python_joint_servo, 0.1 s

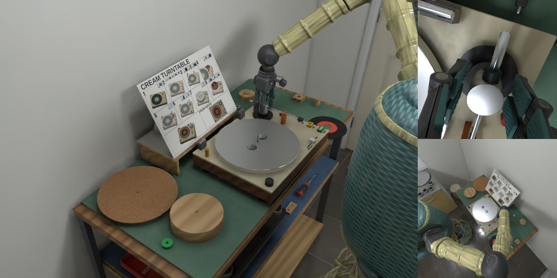R joints 136 43 23 112 -67 -51 42, 684 -338 148, 1 0 -100, -2 -100 0, 54. Torso joints 717. Base. Camera 0 925 1042, 49 -63 -60, -80 -61 -1
arm.servo_j([2.374, 0.750, 0.397, 1.951, -1.161, -0.898, 0.741])
arm.gripper.move(0.054)
torso.move(0.717)
base.move(0.000, 0.000, 0.000)

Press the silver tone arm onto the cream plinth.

arm.servo_j([2.376, 0.748, 0.396, 1.953, -1.164, -0.896, 0.745])
arm.gripper.move(0.063)
